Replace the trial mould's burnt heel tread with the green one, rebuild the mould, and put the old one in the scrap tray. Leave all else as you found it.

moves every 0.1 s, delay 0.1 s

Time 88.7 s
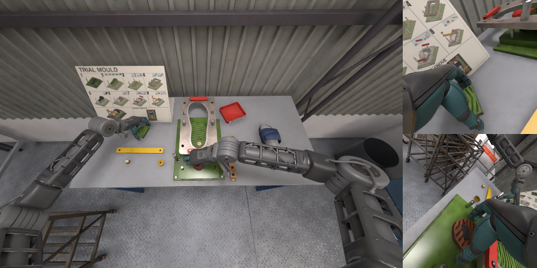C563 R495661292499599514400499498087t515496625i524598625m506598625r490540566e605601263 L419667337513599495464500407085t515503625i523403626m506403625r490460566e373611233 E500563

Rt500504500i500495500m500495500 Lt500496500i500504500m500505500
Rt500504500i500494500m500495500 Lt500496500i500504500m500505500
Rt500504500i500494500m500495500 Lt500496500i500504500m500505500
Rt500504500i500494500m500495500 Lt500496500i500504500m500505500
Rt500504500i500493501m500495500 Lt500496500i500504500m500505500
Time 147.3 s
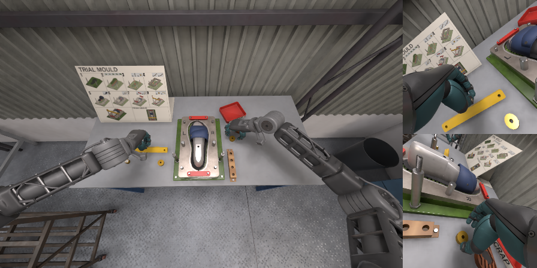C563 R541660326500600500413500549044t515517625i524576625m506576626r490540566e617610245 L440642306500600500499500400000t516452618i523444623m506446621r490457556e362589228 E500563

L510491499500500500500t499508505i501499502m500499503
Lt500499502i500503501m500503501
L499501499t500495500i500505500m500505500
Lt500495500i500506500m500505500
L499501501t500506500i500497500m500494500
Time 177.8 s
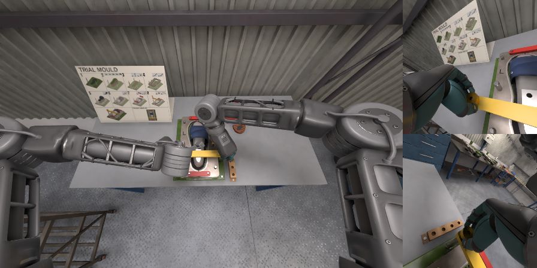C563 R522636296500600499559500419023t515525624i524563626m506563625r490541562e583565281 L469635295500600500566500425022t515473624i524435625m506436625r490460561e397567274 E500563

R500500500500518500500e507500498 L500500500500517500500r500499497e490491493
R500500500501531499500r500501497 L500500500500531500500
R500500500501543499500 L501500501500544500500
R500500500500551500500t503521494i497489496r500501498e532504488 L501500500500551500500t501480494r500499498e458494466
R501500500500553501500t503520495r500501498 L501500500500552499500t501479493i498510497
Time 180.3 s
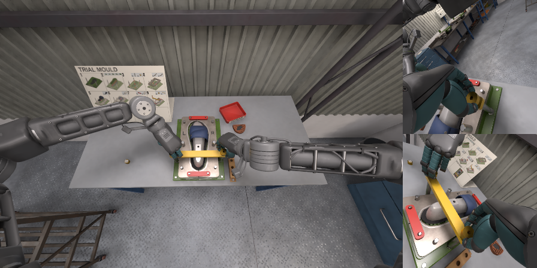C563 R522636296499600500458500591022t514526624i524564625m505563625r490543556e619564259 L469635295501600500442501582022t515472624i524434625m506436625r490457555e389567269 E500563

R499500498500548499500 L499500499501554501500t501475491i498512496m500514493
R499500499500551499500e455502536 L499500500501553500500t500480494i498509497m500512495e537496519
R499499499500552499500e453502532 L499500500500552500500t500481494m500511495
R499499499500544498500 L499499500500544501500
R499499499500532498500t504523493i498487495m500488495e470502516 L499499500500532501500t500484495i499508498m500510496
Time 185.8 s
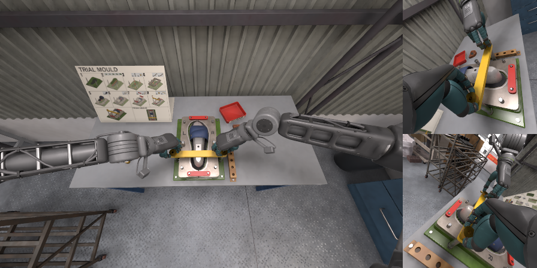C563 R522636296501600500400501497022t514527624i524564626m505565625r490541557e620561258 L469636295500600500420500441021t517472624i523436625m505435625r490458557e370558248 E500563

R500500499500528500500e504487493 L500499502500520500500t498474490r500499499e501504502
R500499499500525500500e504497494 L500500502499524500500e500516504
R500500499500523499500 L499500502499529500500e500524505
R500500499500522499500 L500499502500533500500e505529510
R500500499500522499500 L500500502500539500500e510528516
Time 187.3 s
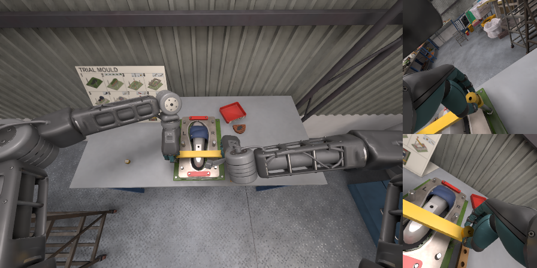C563 R522636296499600500521501598022t515528624i524564626m505565625r490543556e606563270 L469636295500600500511500599022t515472624i524436625m505435626r490457555e400571276 E500563

R500499499500530499500t503521493i497485495m501489495e472502514 L502499499500531500500t498479493i499509497m500513494e519485508
R500499499500507499500t501508498i499494498m500496498 L502499499500508501500t499492498i500504499m500505498e509487503
R500499499500485499500t500499500i500501500m500501500e509492495 L502499499500485501500t501501500i500499500m500499500
R500499499499466500500t500497500i500503500m499503500 L502499499500465500500t501503500i500497500m500498500
R500500499499453500500t499495500i500504500m500505500e538488476 L502500499500453500500t501505500i499495500m500496500e475505490
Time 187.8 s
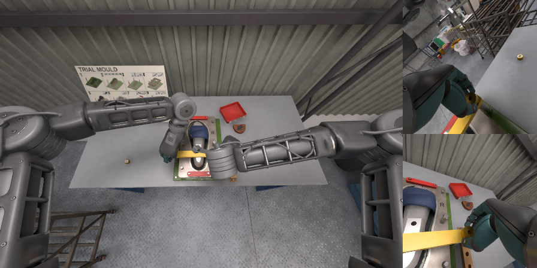C563 R522635296499600500552500585024t516527624i524566626m505566625r490543556e597563275 L469635295500600500543500590024t514473624i524435625m505433626r490457555e407565278 E500563

R500500499500448500500t499490500i499511499m501510500r500498504 L501500500499448500500t500510500i499489500m500491499r500502504
R500500499501448500500t499493500m501508500r500497506e541493467 L500500500499447500500t500507500i499489500r500503506e464503480
R500500499501453500500i500506499m501505500r500497507 L499500500500446500500i500494500m501495499r500502508
R500500500500460501500i500501500m501500500r500499506 L499500500500446500500i501500500m501499500e462498471
R500501501500466501500i500499500r500500504 L499500500500447500500r500500505
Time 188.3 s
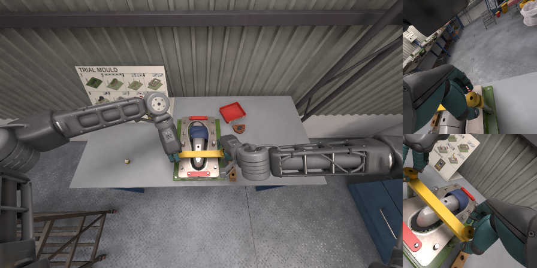C563 R522636296500600500465500594043t515518624i524577625m505576625r490540561e617559260 L469636295500600500451500587044t515482624i523423625m506424625r490460561e389568269 E500563

R501500501500470501500r500500503 L499500500500447500500
R501500500500473500500t500501500i500499500 L499500500500449500500e470491468
R500500500500475500500r500500501 L500499500500451499500e477483472
R500500500500477500500e501498498 L501499500500457499500
R500500501500478500500 L501499500500464500500e491483486
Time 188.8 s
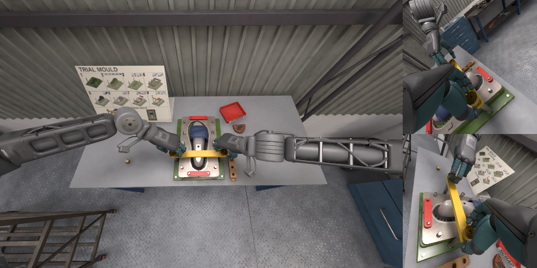C563 R522636296500600500420500560042t515518624i524575625m506575625r490540566e622556254 L469636295499600500400499508043t515482624i524425625m506424625r490460566e373563253 E500563

R501501500500478500500 L501500499500469500500
R500500501500476500500e501512502 L501499500500473499500e494501492
R500500500500473500500e503526502 L500500500500477499500
R500500499500470500500e501531504 L499501499500479500500
R500500500500464500500e495535510 L499500500500478501500
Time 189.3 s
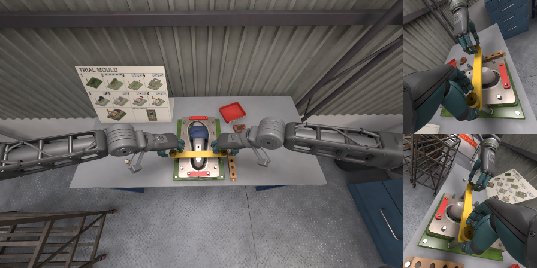C563 R522636296500600500402500520042t515518624i524575625m506575625r490540566e623561255 L469636295500600500412500453043t515482624i524425625m506424625r490460566e369560248 E500563

R500500501500458500500 L500500501500477500500
R500501501500453500500 L500500501500476500500
R500500500501449501500 L500499500500474500500
R500500500500447501500 L500500500500470500500
R500500500500446500500e460504529 L500500500500466500500
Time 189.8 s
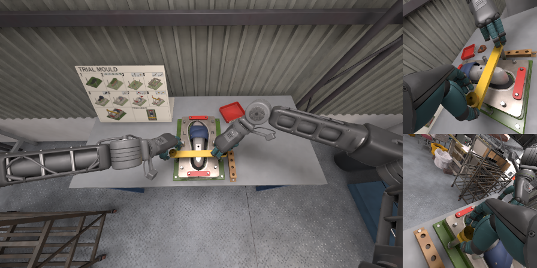C563 R522636296500600500418500443042t515518624i524575625m506575625r490540566e614573264 L469635295500600500440500420043t515482624i524425625m506424625r490460566e370563249 E500563

R500501501501446500500e458498527 L501500500500461500500
R500501501501446499500e458491524 L501500501500454500500
R501500500501447499500t500504500i500496500m500495500 L501501500500449500500t500495500i499505500m500505500
R501500500501447499500e466492515 L501501500500447501500e545510539
R501500501501453499500i500496500m500495500e472486512 L500500499499453501500m500505500
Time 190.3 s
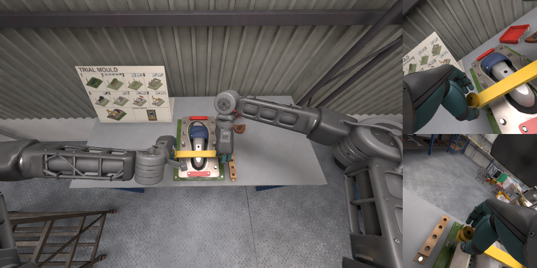C563 R522636296499600500505500400041t515519624i524575625m506574625r490540566e593573277 L469636295501600500515500401041t515482624i524426625m506425625r490460566e383566264 E500563

R501500501500464499500t500503500i500496500m500495500e478481507 L500500499499464501500t500497500i500504500m500505500e531507521
R500500500500477500500t500503500i500496500m500495500 L500500499500477501500t500497500i500504500m500505500e519501512
R500500500500490500500t500503500i500496500m500495500 Lt500497500i500504500m500505500
Rt500503500i500496500m500495500 L500501500500498500500t500497500i500504500m500505500
Rt500499500i500496500m500495500 Lt500496500i500499500m500499500
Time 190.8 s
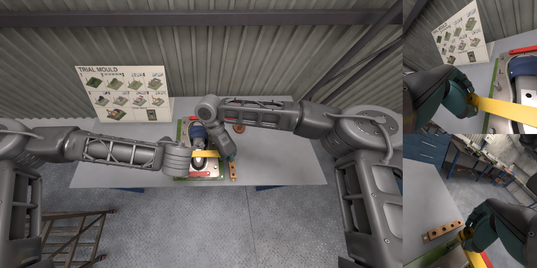C563 R522636296500600499559500419029t515523624i524568625m506566625r490540566e583567281 L469635295500600500566500425028t515476624i523432625m506433626r490460566e397568274 E500563

Ri500496500m500500499 Lt500501500i501500500m500501499
R500500500500506500500i500498500m500501499 L501500500499506500500t501490498i499505499m500506498r500500499
R500500500500517500500t501512498i499497499m500495498r500500499 L500500500500517500500t502480494i499512497m499512496r500500497
R500501500500530500500t502522495i498492498m500489497r500500497e514502496 L500500500500530500500t503473491i498514496m499515495e479489486
R500501500500543500500t501517496i499493498m500490497 L500500500500542500500t502474491r500500497
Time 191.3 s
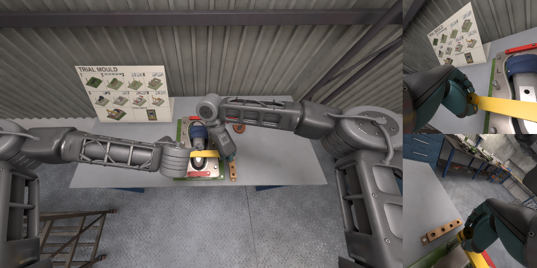C563 R522636296500600499549500413026t515524624i524565625m506565625r490540566e585568281 L469636295500600500557500418024t515473624i524434625m506434625r490460565e395568273 E500563

R500500500500550500500t501517495i499492497m499490496r500500497e531503488 L500500500500550499500t501481494i498510497m500510496r500500497e458490466
R500500499500553500500t502519494i499491496m499488495r500500497 L500500500500552499500t501480494
R500500500500554500500t502518495i499492498m499489496e540502481 L500499500500549500500t501477493i498511497m501511496r500500497
R500500500500553500500r500500497 L500499500500542500500t501474491i499513496m501512495r500499497
R500500500500553500500r500501497e539496474 L500499500500536499500t501473491m500513495e483494477
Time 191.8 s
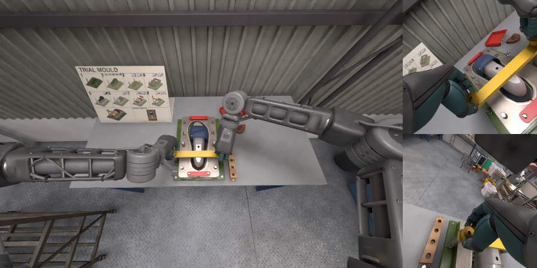C563 R522636296500600500460500408023t515526624i524563624m506564625r490540561e601570273 L469636295499600500473500404023t516473624i523434625m505435625r490460560e375563256 E500563

R500500500500553500500t502521494i498491497m500488495 L500499500500532499500i498514496r500499497
R501500500500551500500t502520494i498492497r500501497 L500500500500528499500t501476492i497512496m499512495r500499498
R501500500500548500500t502523493i498491497r500501498e525486475 L500500500500524500500t500478493i497511497r500499498
R501500500500544500500t503525492i498490496m499486494e517477480 L500499501500522500500t500482494i498509497m501510496r500499499
R501500500500538500500t504527491i498489496m499485494r500501499 L500500501500522500500t500479493i498511496m501511495r500499499
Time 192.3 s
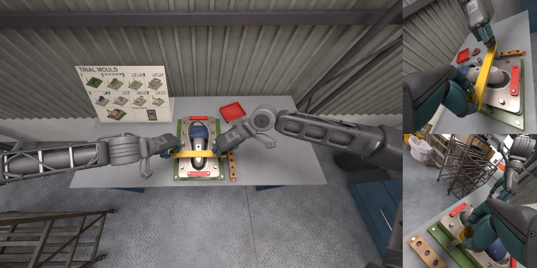C563 R522636296500600500402500481023t514526624i524563625m507564625r490541557e620566259 L469636295500600500425500434022t516472624i524435625m505435625r490458556e369561248 E500563

R501500499500532500500t504526491r500501499 L500499501500521500500t500476492i498512496m501512495
R500500499500528499500 L500499501500521500500t500474491i498514496m500514494
R500500499500525499500e503496496 L500500501500525500500t500476492i498512496m500512495
R500500499500523499500e505509496 L500500501500530500500t500474491i498514496m499514495
R501500499500522499500 L500500501500534500500
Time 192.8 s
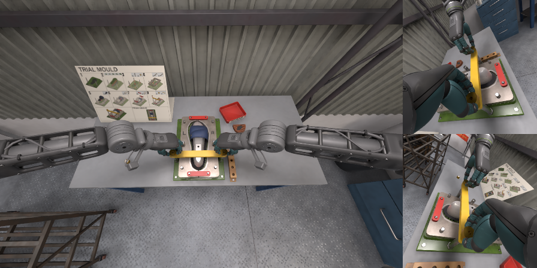C563 R522636296500600500408500540022t514527624i523563625m507565625r490543556e623558254 L469636295500600499404500471023t516473624i524435625m506435625r490457555e370559249 E500563

R501500499500522499500 L500500500500539500500
R500500499500523499500m498483492 L500500501500544500500m500513494
R500500499500525499500 L500500501500549500500
R500500499500527499500 L500500501501552500500e530506531
R501500499500531499500 L500500500501554500500
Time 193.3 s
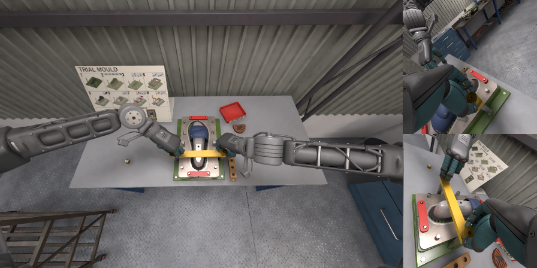C563 R522636296499600499434500575022t514527624i523564625m505565625r490543556e624563254 L469636295500600500411500545022t516472624i524435625m505435625r490457555e378566259 E500563

R501500499500535499500 L500500500500554501500e539501531
R501500499500542498500e473505528 L501500500500554501500
R500500499500548498500 L501500500500555501500
R500500499500552498500e453502536 L500500500500554501500e537496521
R501499499500552499500e453501532 L500500500500552501500
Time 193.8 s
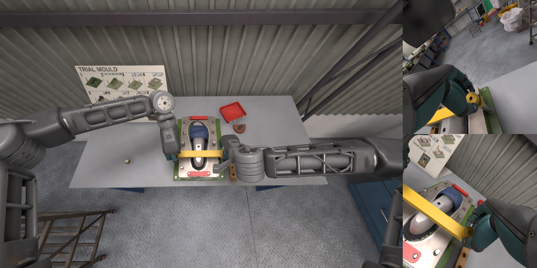C563 R522636296499600500501500600022t516527624i523564625m505564625r490543556e612566266 L469635295501600500490500600022t516472624i524435625m506435625r490457555e398567274 E500563

R500499498500543498500 L501500500501544501500t499475491m500514494
R500499498500530498500t501520494i499490497m501488495e472503515 L501499500501531501500t499479493i498511496m500511495e515496506
R500499498499508499500t500508498i500496499m500495498 L501499500501508501500t499492498i499504499m500505498
R500499499499485499500t500499500i500501500m500501500e509490495 L501500500500486501500t500501500i500499500m500499500
R500500499500465499500t499497500i499503500m499503500 L500500500500467501500t500503500i500497500m500497500e483503493
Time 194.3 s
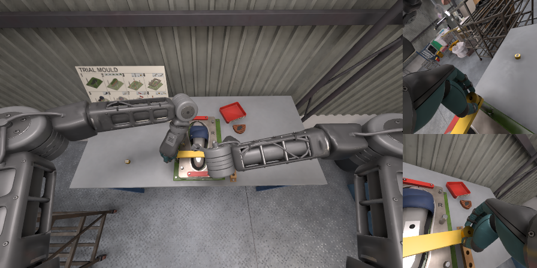C563 R522637296499600500559501581023t517527624i524565625m506565625r490543556e597568276 L469636295500600500550500586023t515472624i524434625m505434626r490457555e408566279 E500563

R500500499500453499500t499495500i499504500m499504500 L500500500501453501500t501505500i500496500m500496500
R500500499500448500500t498491500i500509500m500510500r500499504 L499500500500447501500t501509500i499491500m500490500r500502504
R500501499500448500500t499493500i500509500m501509500r500499505 L499502499500447500500t500508500i499493500m500492500r500503506
R500499499501453500500t499496500i500506500m502506500r500499506e535495468 L499500499500447500500t499505500m501495500r500503507e462497477
R500499500501459501500i500501500r500499506 L499500500500447500500t499501500i500499500r500501506
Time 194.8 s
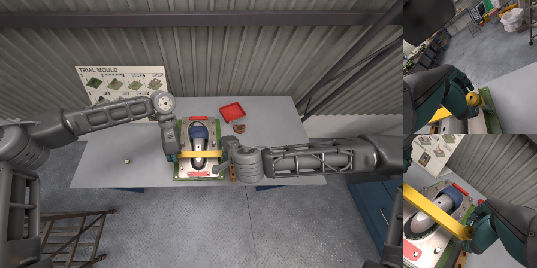C563 R522637296500600499482501598041t516519624i523574625m505574625r490542559e615563263 L469636295500600500470500595040t516481624i524425626m506426626r490459559e393569272 E500563

R500500501500465501500r500499505 L499500501500447500500r500500505e463495469
R500500501500470500500 L499500500500447500500
R500500501500473500500e504490493 L499500500500448500500e471490470
R500500501500475501500r500500501 L500500500500451500500
R501500501500477501500 L500499500501457499500e486482479
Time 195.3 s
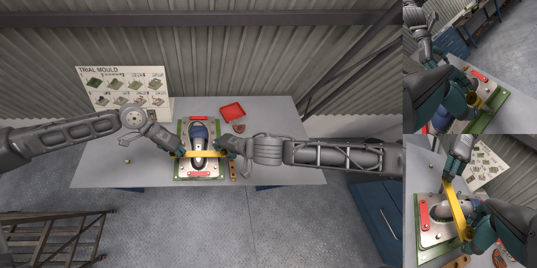C563 R522636296500600499426501567043t515518624i523575625m506576625r490541565e623559254 L469636295499600500403499526043t515482624i524424626m506424626r490460566e375565256 E500563

R501500500500478500500 L501499499501464499500
R500500500500479500500 L501499499500469500500
R500500501501476500500e499507503 L501500500499473499500e495501493
R500500501501472500500e500521504 L500500500500477499500e495510494
R500500500500470500500e500530505 L499500500500479500500
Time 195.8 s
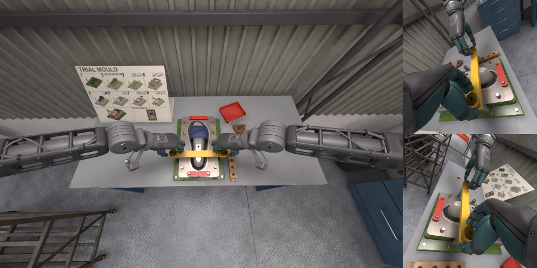C563 R522636296500600500405500530043t515518624i523575625m506576625r490541566e623557254 L469636295500600500408500461042t515482624i524424626m506424626r490460566e370558249 E500563

R500501499500465500500e495536510 L499500500500479501500
R500501500500458500500 L500500500500477500500
R500500500500452500500 L500500501500475500500
R500500501500449500500 L500500501500474500500
R500500501500447500500 L500500500500471500500
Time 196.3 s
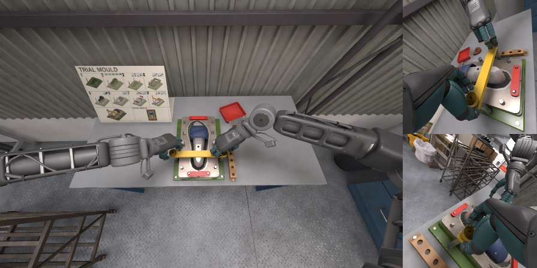C563 R522636296500600500408500460043t515518624i523575625m506576625r490541566e617572262 L469636295500600500433500426042t515482624i524424626m506424626r490460566e369562249 E500563

R500500500500446500500 L500500500500466500500
R500500500501446500500e460499526 L501500500500460500500e522502528
R501501501501446500500e458490524 L501500500500454500500
R501500501501447499500t500505500i500496500m500495500 L501500500500450500500t500495501i500506500m500506500
R501500500501447499500e466492515 L500500500500448501500e545508538
